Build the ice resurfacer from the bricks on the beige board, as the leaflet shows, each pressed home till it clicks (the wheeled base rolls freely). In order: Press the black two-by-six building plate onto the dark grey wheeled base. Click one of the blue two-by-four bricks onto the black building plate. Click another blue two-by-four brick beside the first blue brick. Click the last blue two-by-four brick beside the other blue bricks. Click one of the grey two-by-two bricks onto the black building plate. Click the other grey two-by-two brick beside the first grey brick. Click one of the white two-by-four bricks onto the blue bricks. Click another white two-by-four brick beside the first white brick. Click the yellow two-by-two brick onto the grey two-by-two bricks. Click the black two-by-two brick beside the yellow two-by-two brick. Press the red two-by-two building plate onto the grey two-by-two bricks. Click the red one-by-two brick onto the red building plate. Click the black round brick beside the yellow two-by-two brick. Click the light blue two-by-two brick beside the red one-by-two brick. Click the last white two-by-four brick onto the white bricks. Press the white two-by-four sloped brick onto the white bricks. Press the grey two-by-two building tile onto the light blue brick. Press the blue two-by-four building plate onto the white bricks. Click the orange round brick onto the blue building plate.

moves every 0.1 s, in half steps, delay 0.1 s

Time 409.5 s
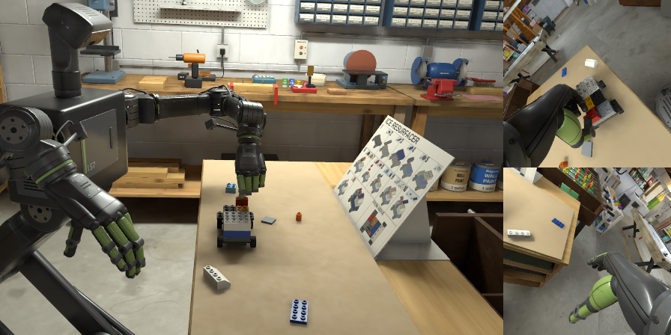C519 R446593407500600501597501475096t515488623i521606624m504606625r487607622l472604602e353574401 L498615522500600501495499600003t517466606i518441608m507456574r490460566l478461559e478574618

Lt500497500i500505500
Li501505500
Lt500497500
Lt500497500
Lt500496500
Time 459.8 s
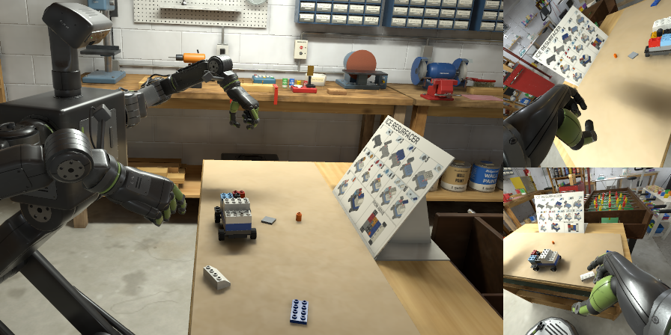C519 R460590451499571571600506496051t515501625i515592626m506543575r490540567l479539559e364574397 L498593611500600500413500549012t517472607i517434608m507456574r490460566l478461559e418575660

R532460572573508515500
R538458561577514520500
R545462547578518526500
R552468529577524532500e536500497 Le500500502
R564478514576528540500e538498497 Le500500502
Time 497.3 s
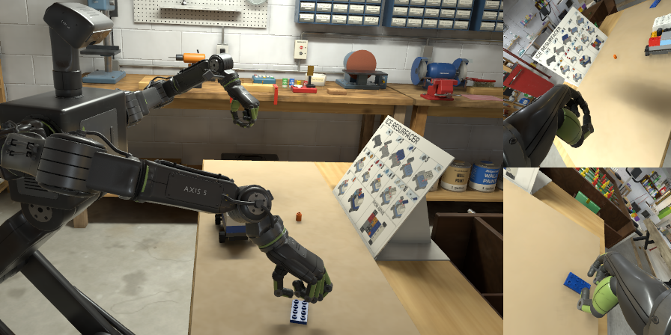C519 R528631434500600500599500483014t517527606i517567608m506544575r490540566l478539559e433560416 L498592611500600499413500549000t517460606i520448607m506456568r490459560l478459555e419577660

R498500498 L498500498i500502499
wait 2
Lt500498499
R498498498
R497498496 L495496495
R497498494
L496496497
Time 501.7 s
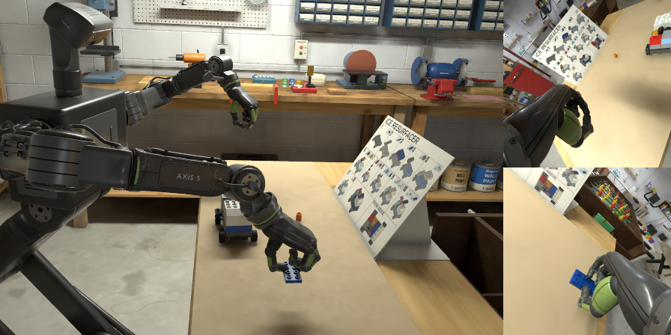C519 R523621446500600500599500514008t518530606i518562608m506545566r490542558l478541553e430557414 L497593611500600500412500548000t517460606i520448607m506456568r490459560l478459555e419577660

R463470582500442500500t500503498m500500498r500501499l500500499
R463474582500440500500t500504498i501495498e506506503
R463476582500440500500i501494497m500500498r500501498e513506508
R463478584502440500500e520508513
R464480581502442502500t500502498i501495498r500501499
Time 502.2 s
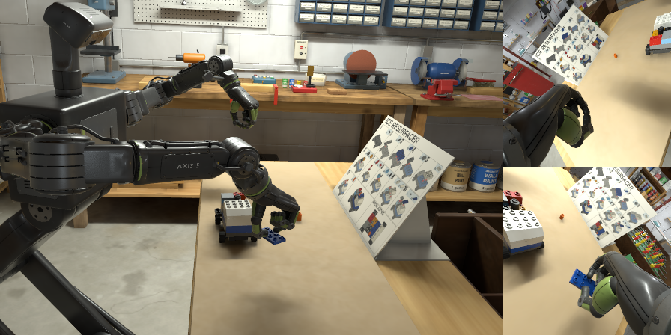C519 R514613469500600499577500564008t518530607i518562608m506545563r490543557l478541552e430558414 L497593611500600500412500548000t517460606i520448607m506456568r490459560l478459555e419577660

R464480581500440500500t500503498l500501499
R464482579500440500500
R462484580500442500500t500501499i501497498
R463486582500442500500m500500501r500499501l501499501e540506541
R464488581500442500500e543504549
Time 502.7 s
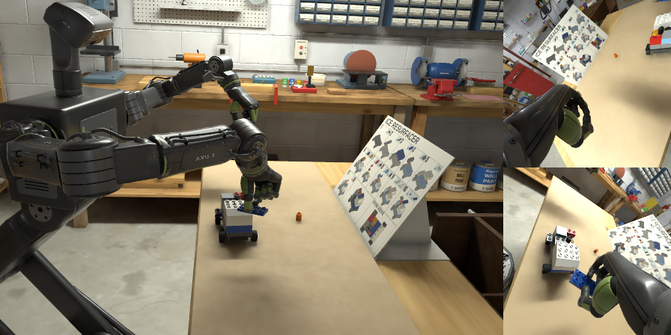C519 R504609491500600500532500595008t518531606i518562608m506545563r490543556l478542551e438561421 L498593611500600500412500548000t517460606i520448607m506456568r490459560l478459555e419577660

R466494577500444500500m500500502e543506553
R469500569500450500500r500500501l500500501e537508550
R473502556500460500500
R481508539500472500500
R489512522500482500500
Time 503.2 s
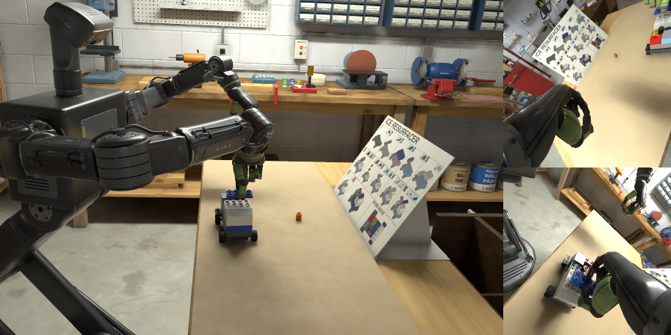C519 R497609510500600500487500599008t518530606i518562607m506545565r490542558l478541552e448563434 L498593611500600500412500548000t517460606i520448607m506456568r490459560l478459555e419577660

R493510509502492500500
hold
R498500498500500500500
hold
hold
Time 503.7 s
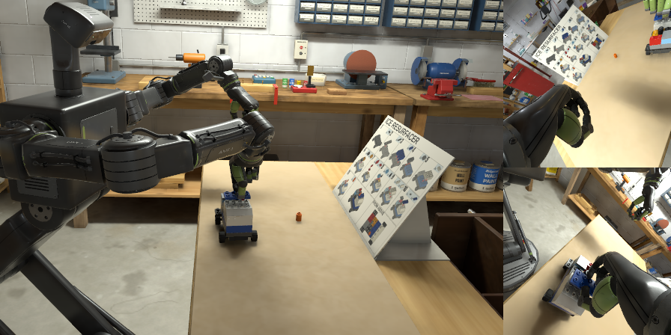C519 R496611512500600500481500598008t518530606i518562607m506545565r490542558l478541552e450565436 L497593611500600500412500548000t517460606i520448607m506456568r490459560l478459555e419577660

hold
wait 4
R498504498498500500500
R500510498
R500512498
R498510498
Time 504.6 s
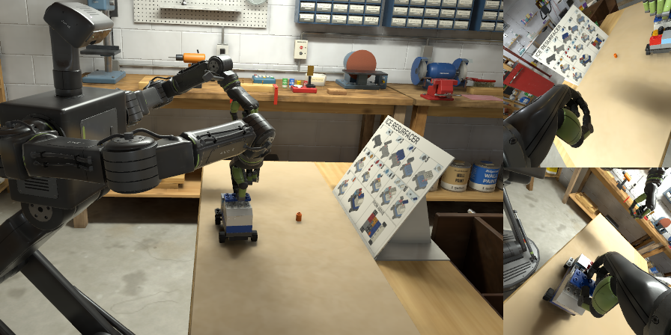C519 R496612512500600499481501598008t518530606i518562607m506545565r490542558l478541552e450565437 L497593611500600500412500548000t517460606i520448607m506456568r490459560l478459555e419577660

R498508498
R498506498
hold
Ri500496499
Rt500502498i501495498m500500499r500500499l501500499
Rt500503498i501494498
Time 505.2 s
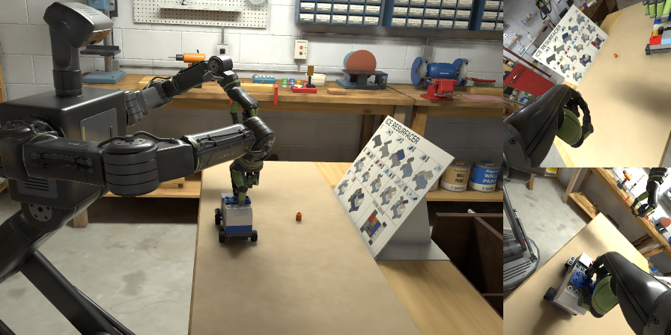C519 R496614512500600499481501598008t518530606i518562607m506545565r490542558l478541552e451567437 L497593611500600500412500548000t517460606i520448607m506456568r490459560l478459555e419577660

R498502498t500504498m500500498r500501498
Rt500505497i501493497
Ri501492497
Rt500507497i501491497
hold
R498510498
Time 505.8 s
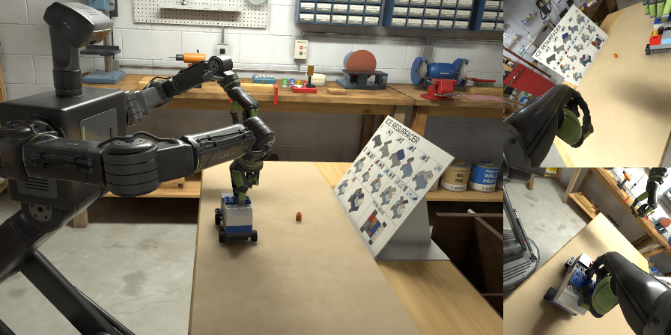C519 R496614512500600499481501598008t518531606i518562608m506545563r490543556l479541551e451567437 L497593611500600500412500548000t517460606i520448607m506456568r490459560l478459555e419577660

R498520498
R498526498
R499532496
R499534494
R499538494
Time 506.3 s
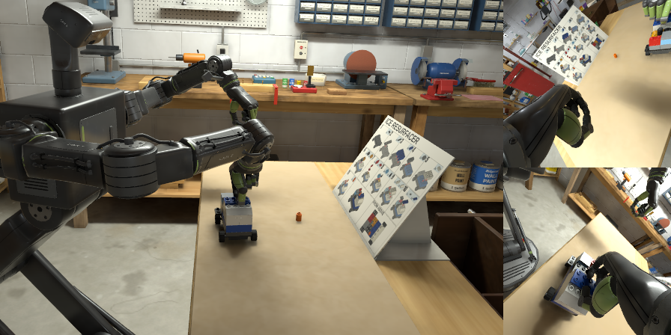C519 R496615513500600500481500598008t518531606i518563606m506545563r490543556l479541551e451568436 L497593611500600500412500548000t517460606i520448607m506456568r490459560l478459555e419577660

R499538494
R499534492
R499518492e503496504
R499500492
R497498494
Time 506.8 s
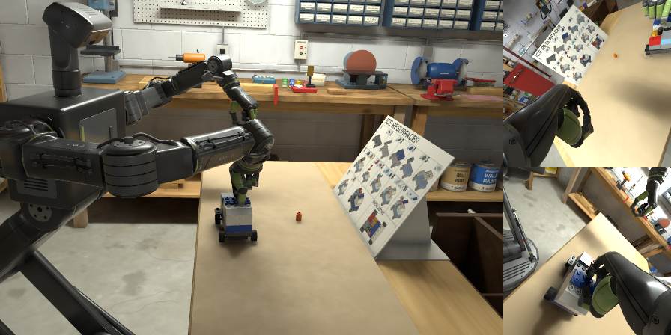C519 R496615512500600500481500598008t518531606i518562607m506545563r490543556l479541551e451567436 L497593611500600500412500548000t517460606i520448607m506456568r490459560l478459555e419577660

R497498496498500500500
R498500498
hold
hold
hold
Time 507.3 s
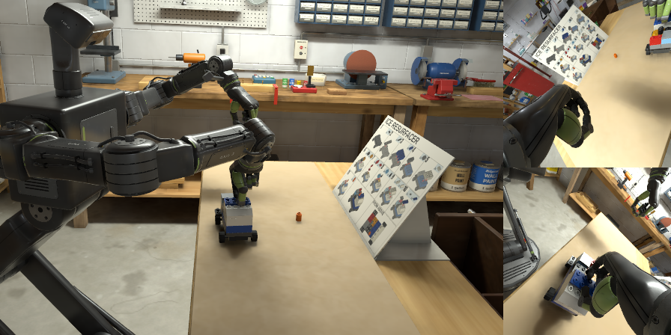C519 R496615512499600499481501598008t518530607i518562608m506545563r490543556l479541551e451566437 L497593611500600500412500548000t517460606i520448607m506456568r490459560l478459555e419577660

R498500498t500506497i501494497 L503492490500504500500
R498496498t500502499i500498499 L511486476500506500500t500502500i499498500m500500502r500500501l501501501
R498484498t500499500i500501500 L526494452502514500500t500508501i498490501m500500504r500500502l500500502
R497468496t500496501i500503500 L539508430502520500500t500511500i498486500m500500506r499500504l500500502
R492456487500506500500i500503500 L547520413500526498500t500511501i498488500m500501504l500500502
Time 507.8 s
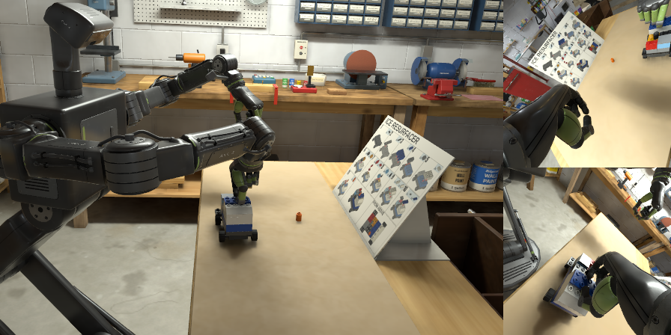C519 R496613512499600499481501598008t518530607i518562608m506545563r490543556l479541551e451566437 L502592604499600500416499555000t517465606i519443608m506456571r490459562l478460556e424575659

R484454470500514500500t500498500i500503500m500499504r500499502l500499502 L550528407500528498500i499493500m500500502r500500502l500500502
R470456441502528500500t500500499m500500506r500500504l500499503e451472434 L552534404500528500500t500503500m500500501r500500502
R456460413502540500500m500500507r500499505e426466411 L552538404500528500500l500500501
R448466396500548500500t500501499m500500506r500499503l500499505 L550540405500528498500i500501500r500501501
R445468390500552500500m500499505r500497504 L550542407500528498500t500499500i500501500e580488447
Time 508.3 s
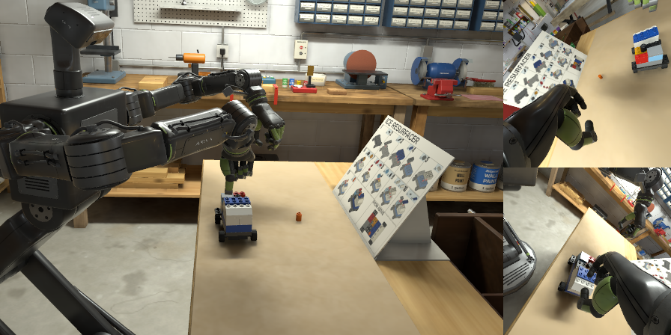C519 R489602498499600499505501600013t517527607i518566608m506544570r490542561l478540554e440559424 L516602579499600500433499574014t517473606i517433608m506456574r490459566l478460559e446570651

R443472391502552500500r500498504l501499504 L553546410500528498500l501501500
R445476392502552500500m500500502 L553546412500528498500
R445478390500552500500r500500502e379502443 L551550412500526498500l501501501
R445478388500554502500l500500501 L551552412500526498500
R445480388500554502500r500500501 L546552419500524498500
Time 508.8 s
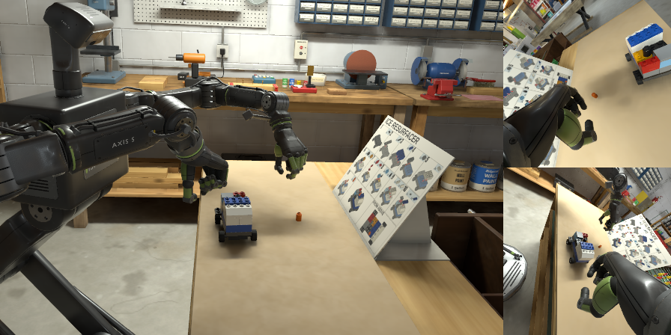C519 R475595468500600500552500586012t518528606i518566608m506543574r490540565l479539559e408557402 L530615555499600501455499589012t517472606i517434608m506457574r490460566l479461559e467570634

R445484388500552500500 L541550428498522498500
R445484388498552500500 L533544443498518498500
R445486390498554500500 L523538459500512498500
R445488392500554500500 L513528478500506498500
R447490392500552500500 L507520491500504498500
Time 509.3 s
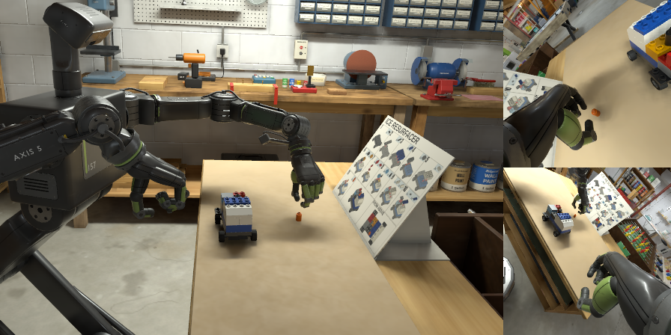C519 R461592438500600500587500550012t518528606i518566608m506544574r490540566l479539560e377567396 L539628538499600500470500595012t517472606i517434608m506457574r490460566l479461560e480577615

R447494394498550502500
R452498399498548502500 L500502500
R461504416498542500500
R469510436498532500500e467528512
R481512460498520500500
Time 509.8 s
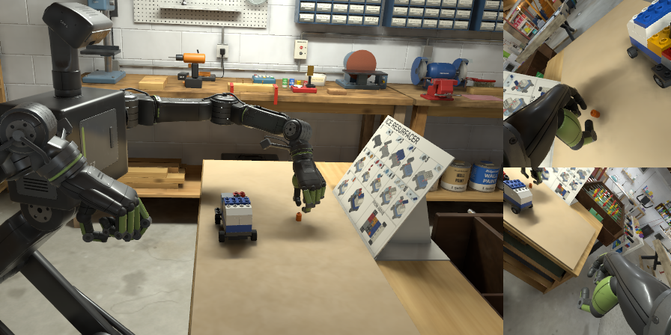C519 R448592411500600500600500508012t518528606i518566608m506544574r490540566l479539560e358577399 L540630538500600500471500596012t517472606i517434608m506457574r490460566l479461560e481578613

R489510481500510500500
R495506495
hold
hold
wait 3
R499498506 L499498506
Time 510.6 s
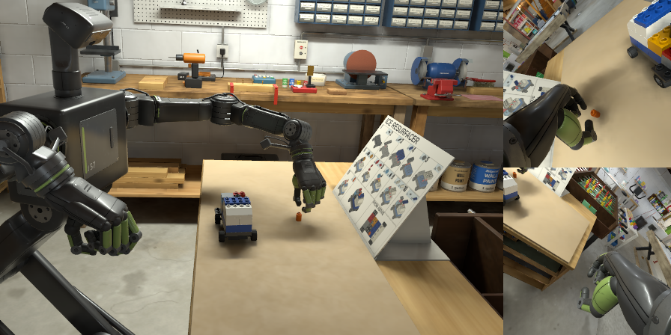C519 R446594407500600500600500502012t518528606i518566608m506544574r490540566l479539560e355580400 L540630538500600500471500596012t517472606i517434608m506457574r490460566l479461560e481578613

hold
hold
hold
L494506497
L489516491
L491522493e503502496
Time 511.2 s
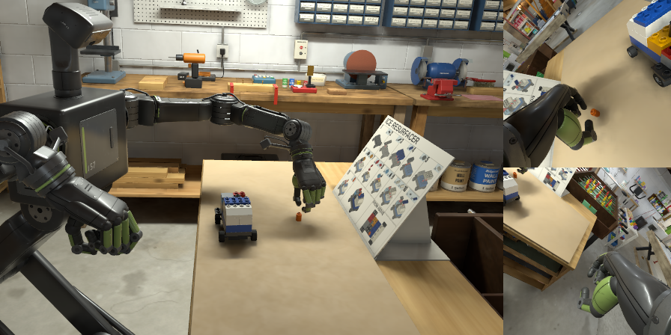C519 R446594408500600500600500502012t518528606i518566608m506544574r490540566l479539560e355580400 L539630538500600500471500596012t517472606i517434608m506457574r490460566l479461560e480579614

L496522497
R498496502 L498516500
L498508502
hold
L498498502
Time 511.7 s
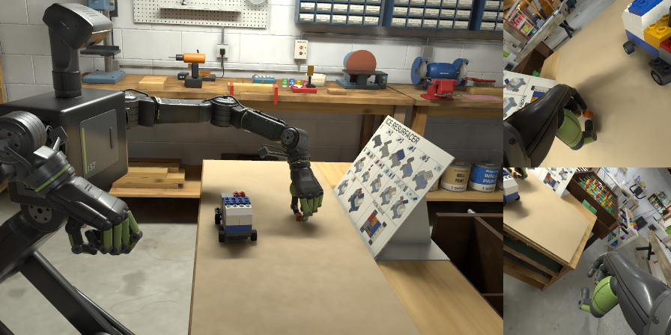C519 R446594408500600500600500502012t518528606i518566608m506544574r490540566l479539560e355580400 L538635536500600500471500596012t517472606i517434608m506457574r490460566l479461560e481580613

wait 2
Lt500496500i500505500
hold
Li501505500
Lt501498500i501505500
Lt500498500i500505500
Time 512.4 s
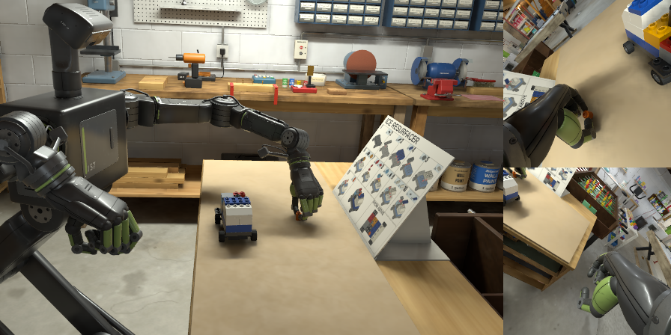C519 R446594408500600500600500502012t518528606i518566608m506544574r490540566l479539560e355580400 L538635536500600500471500596006t517468606i518439608m506457574r490460566l479461560e480580613

Lt500502499i500501499
Lt500498498i500503497m500500498r500500499l500500499
Lt501495497i501505496m500500497r500500497l500500497
Lt501493497i501506497m500500497l501500497
Li501507497m500500497r500500497
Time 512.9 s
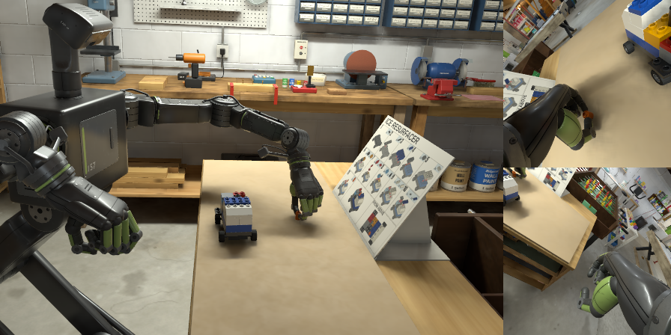C519 R446594408500600500600500502012t518528606i518566608m506544574r490540566l479539560e355580400 L538635536500600500471500596004t518467605i518441607m507456572r490460564l479461558e480580613

Lt500494498i501508497m500500497r500500497l501499497
Lm500500497
Lm500500497r500500497l500500498
L498496502m500500497r500499497l500500498
L498484502
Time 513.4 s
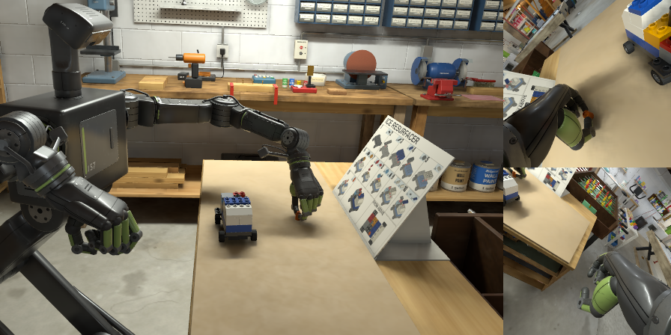C519 R446594408500600500600500502012t518528606i518566608m506544574r490540566l479539560e355580400 L538635536500600500471500596003t518466606i518441608m507456567r490460560l479460554e480580613

L498464500m500500497r500499498l500499498
L490436497
L477412491m500499498r500499498
L453406480500504500500e495454511
Re502498500 L429412467500506502500m500499499l500499499e493452511
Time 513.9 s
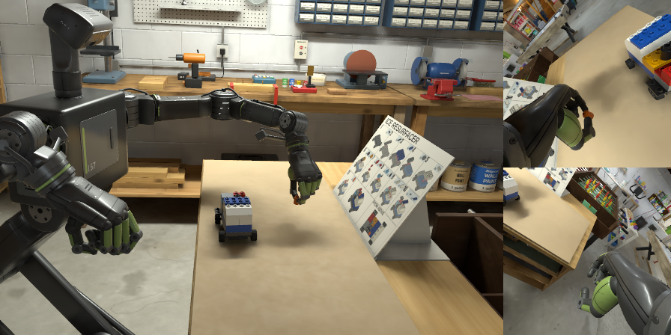C519 R446594408500600500600500502012t518528606i518566608m506544574r490540566l479539560e355580400 L535621535501600500471500596003t518466606i518441608m507456564r490459557l478459552e480575615

L412424459500506500500r499499499e491456511
L401440455500508502500e491466509
L399446451498508500500e496464499
L396458449500508502500
L394474450500508502500
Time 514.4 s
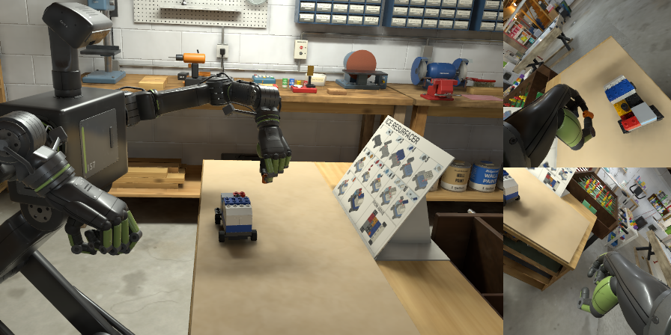C519 R446594408500600500600500502012t518528606i518566608m506544574r490540566l479539560e355580400 L510603523501600500478500598004t518466606i518441608m507455563r490458556l478458551e478564617

L401490453500508500500
L421514464498506500500
L446530477498504502500
L470532490
L488524498t500495498i502509495r500499500
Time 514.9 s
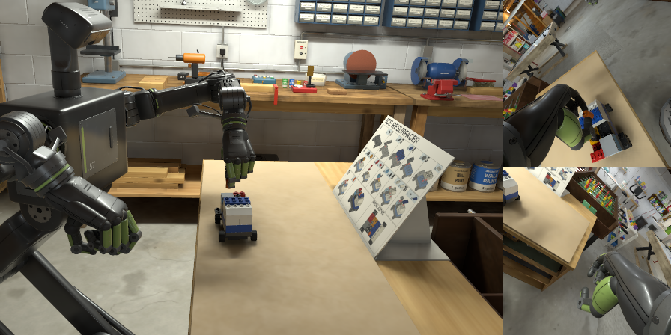C519 R446594408500600500600500502012t518528606i518566608m506544574r490540566l479539560e355580400 L490605513500600500483500599004t518466606i518441608m507455563r490458556l478458551e479561613

L498512500
hold
hold
hold
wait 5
L503500504499502494500
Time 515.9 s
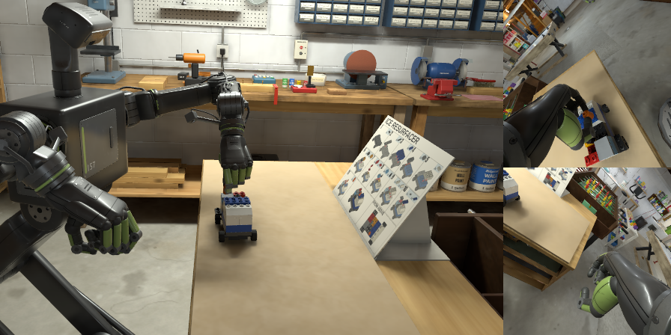C519 R446594408500600500600500502012t518528606i518566608m506544574r490540566l479539560e355580400 L489608512500600500483500599004t517466606i519441608m507455563r490457556l478458551e480562613

L503502504499502490500
L501506504
L498510502
L498510502
L500506500
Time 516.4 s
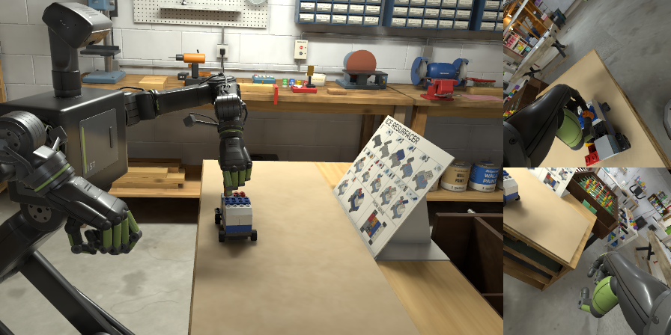C519 R446594408500600500600500502012t518528606i518566608m506544574r490540566l479539560e355580400 L489610513504600499484501599004t517466606i519441608m507455563r490457556l478458551e480563613

L502504500
L504504499e501494494
L502502502
L499502504
hold
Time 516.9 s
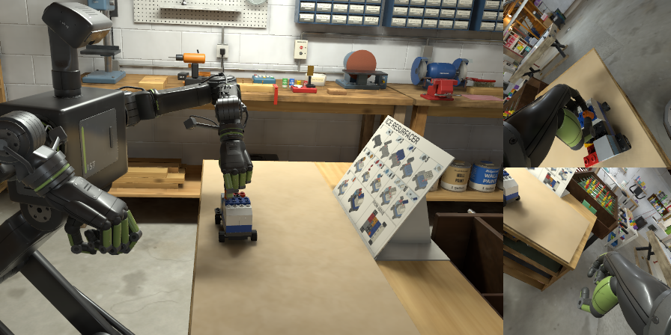C519 R446594407500600500600500502012t518528606i518566608m506544574r490540566l479539560e355580400 L490611512504600499484501599004t517466606i519441608m507455563r490457556l478458551e480562613

hold
hold
hold
hold
L498506502
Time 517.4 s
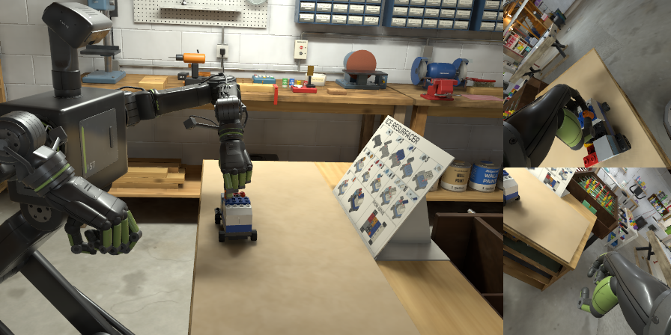C519 R446594408500600500600500502012t518528606i518566608m506544574r490540566l479539560e355580400 L490611512504600499484501599004t517466606i519441608m507455563r490457556l478458551e480562613

L498510502
L498510502
L498508502
hold
hold
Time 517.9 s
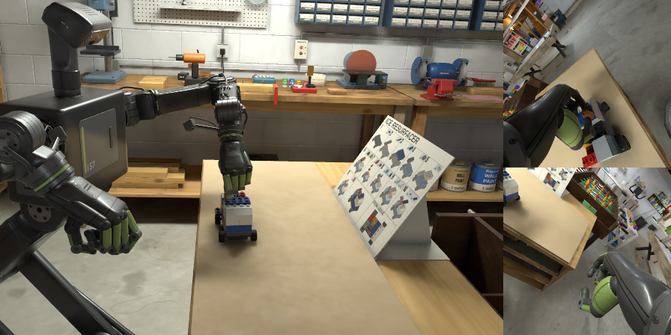C519 R446594408500600500600500502012t518528606i518566608m506544574r490540566l479539560e355580400 L490612512504600499484502599004t517466605i519441608m507455563r490457556l478458551e480563613

L499504504
L499498504
hold
hold
hold
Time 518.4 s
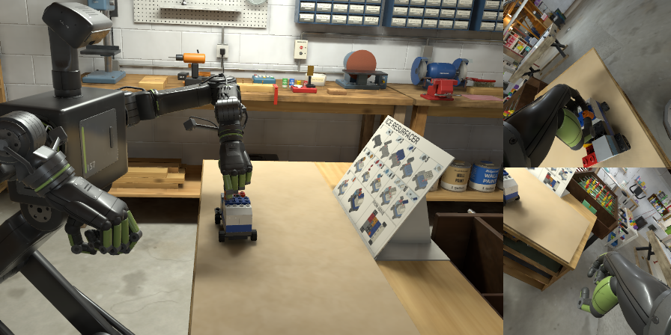C519 R446594408500600500600500502012t518528606i518566608m506544574r490540566l479539560e355580400 L490612513504600499484501599004t517466606i519441608m507455563r490457556l478458551e480563613

hold
Lt501496499i501507496
L500498502t500499500i500502499
L500496502t500501500i500499500
Lt500503500i500497500
Lt500505500i500495499
Lt498516500i498482499m500501505r500502503l500501504
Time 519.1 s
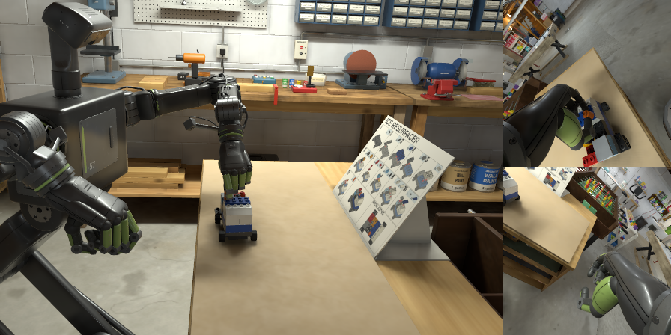C519 R446594408500600500600500502012t518528606i518566608m506544574r490540566l479539560e355580400 L490612513504600500484501599006t517468606i518439608m507455563r490457556l478458551e480563613

Lt496519509i497480507m500502507r500503504l500501503
Lt498514508m500502508r500500505l501502506
Lt499509506i498492507m500500506r500500503l501500503
Lt500505503r500500502l500500503
Lt500503501m500499502r500500502l500500502
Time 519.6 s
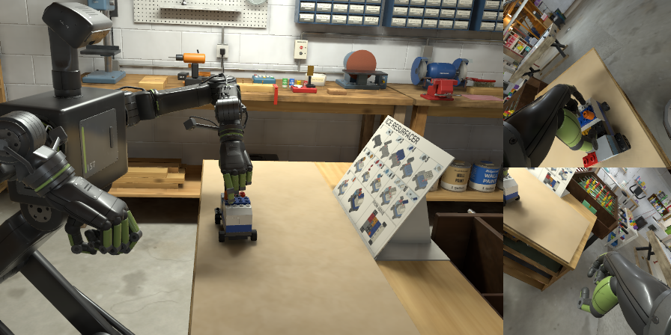C519 R446594408500600500600500502012t518528606i518566608m506544574r490540566l479539560e355580400 L490612513504600499484501599036t515488614i515417615m507457572r490459561l478460556e480563613

Lr500500502
L498496502r500500502
L498484502m500500501r500500502l501500501
L498468502
L499454506
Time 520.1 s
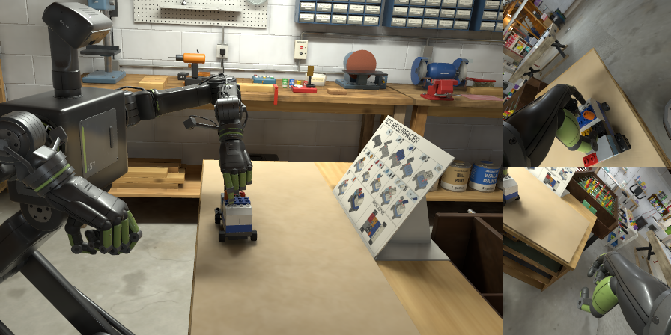C519 R446594408500600500600500502012t518528606i518566608m506544574r490540566l479539560e355580400 L490610513504600499484501599040t515491615i515416617m507456574r490459564l478460559e480562613

L500444518r500501501l500501501
L502436544
L504432572
L504430592e455486569
L504432602e449490571
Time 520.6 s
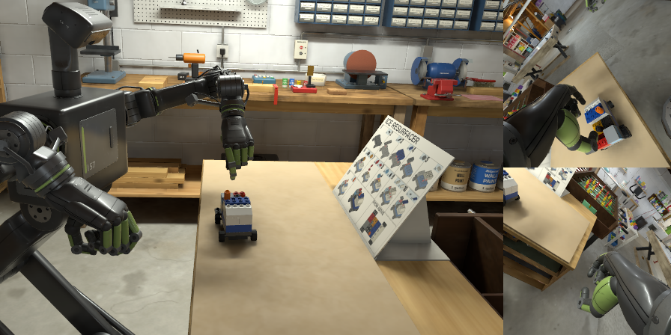C519 R446594407500600501600500502012t518528606i518566608m506544574r490540566l479539560e355580400 L490596521504600499484501599040t515491615i515416617m507456574r490460566l478461560e475558620

L504438602e448500567
L503448598e453508557
L503464586e458508546
R500498502 L505476568
L504494544
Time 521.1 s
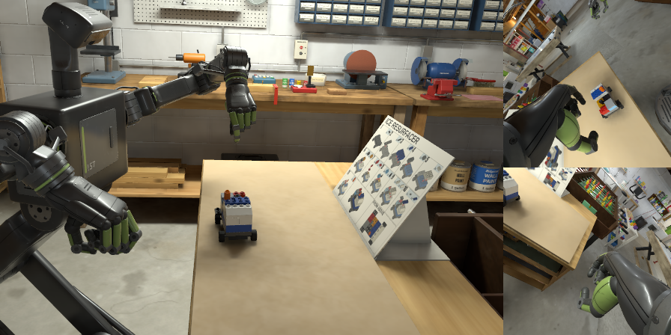C519 R446594408500600500600500502012t518528606i518566608m506544574r490540566l479539560e355580400 L492581547505600499484502599040t515491615i515416617m507456574r490460566l478461560e462558637

L501504526
L502506512
hold
L500500500
hold
